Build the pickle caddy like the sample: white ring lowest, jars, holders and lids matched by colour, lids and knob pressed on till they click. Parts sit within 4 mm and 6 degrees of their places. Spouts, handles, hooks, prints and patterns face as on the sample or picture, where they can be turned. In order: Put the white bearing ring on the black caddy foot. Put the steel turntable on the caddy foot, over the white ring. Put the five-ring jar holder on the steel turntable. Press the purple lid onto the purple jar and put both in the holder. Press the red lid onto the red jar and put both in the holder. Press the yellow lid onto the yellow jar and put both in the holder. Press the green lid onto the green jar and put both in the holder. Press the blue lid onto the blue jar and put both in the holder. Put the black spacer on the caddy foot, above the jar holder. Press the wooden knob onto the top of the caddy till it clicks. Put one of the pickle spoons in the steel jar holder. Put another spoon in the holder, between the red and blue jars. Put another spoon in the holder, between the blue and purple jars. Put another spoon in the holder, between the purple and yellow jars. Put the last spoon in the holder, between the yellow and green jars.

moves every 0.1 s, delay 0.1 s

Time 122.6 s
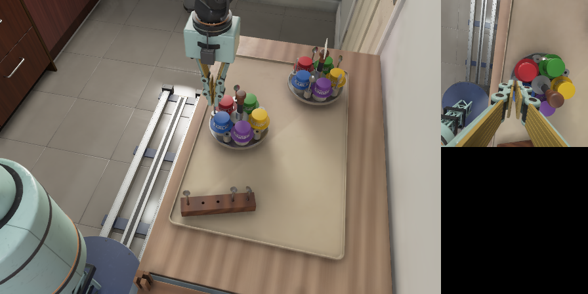C555 R499681424500600500598500479004e452493391

hold
hold
R500500500500500500513
hold
hold
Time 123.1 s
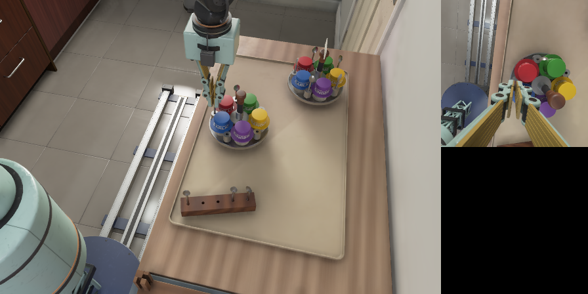C555 R499682424500600500598500479004e453494391

hold
hold
hold
hold
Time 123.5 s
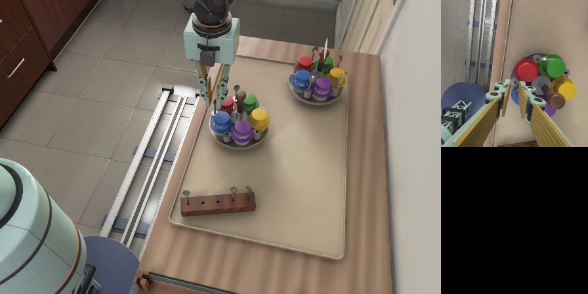C555 R499682424500600500598500479019e453494391

hold
R500499500
R500493500
R500486499
R499479495500501500500
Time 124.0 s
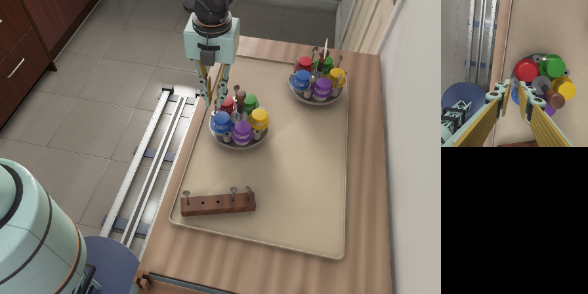C555 R499681424500600500598500479019e452493391

R498476488500503500506
R494480473500508501500
R491487459500514501500
R489495449500523500500
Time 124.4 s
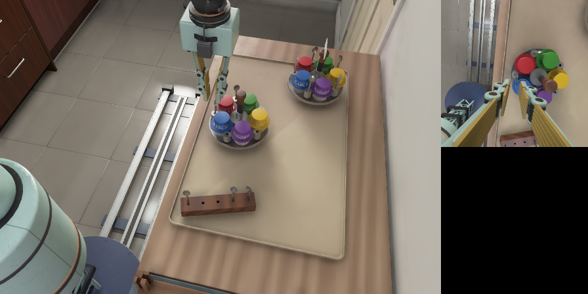C555 R498672418500600500597500474025e446487384

R487499446499531500500
R487502445499535501500
R488505445499536501500
R487506444498536501500
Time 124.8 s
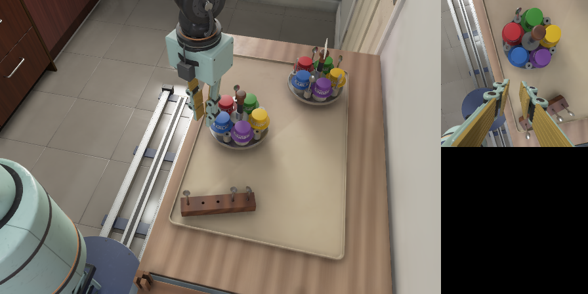C555 R493671396500600502579501438025e443482371

R487506444498535501500
R487507445498534501500
R487508445498533501500
R488509449497526501500
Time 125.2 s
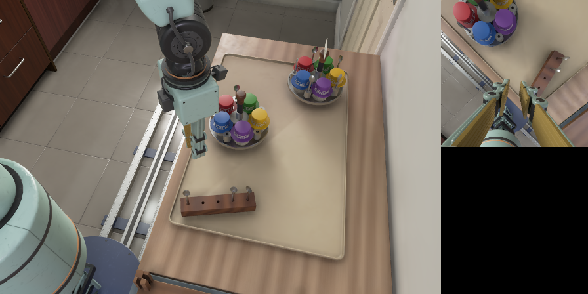C555 R488673373500600502538502408025e444479358

R490510454497517501500
R493511468497508500500
R496511482497503500500
R497507493
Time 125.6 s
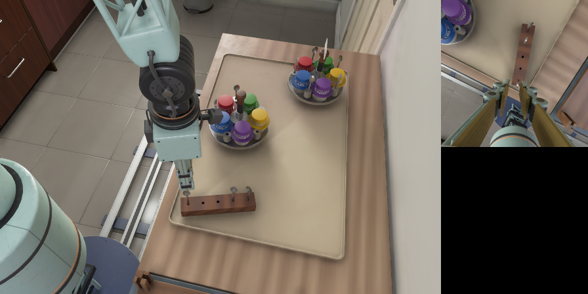C555 R484677355500600502512502401025e448480347

R499503498
hold
hold
R500506499500502500500
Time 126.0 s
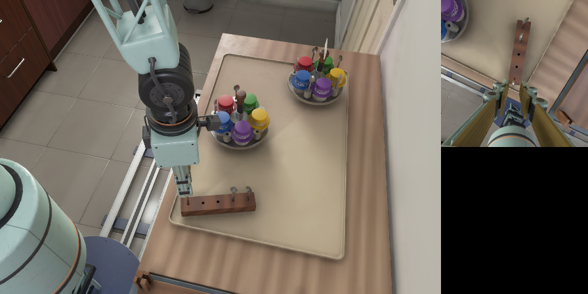C555 R483679353500600500511500401025e450481348

R500511500
R500515500500502500500
R500515500
R500514500
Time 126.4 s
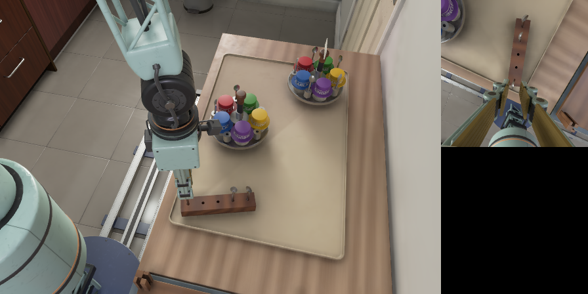C555 R483683353500600500509500400025e454484348

R501512500
R499507500
hold
hold
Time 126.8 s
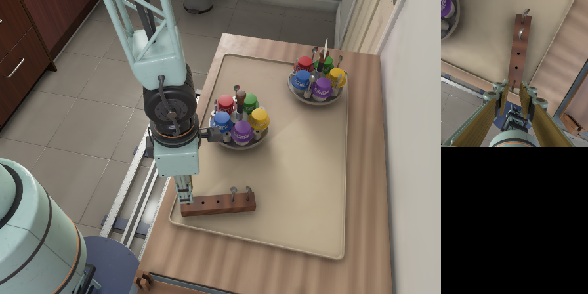C555 R483688353500600500508500400025e460487349

R500499500500500500475
hold
hold
hold
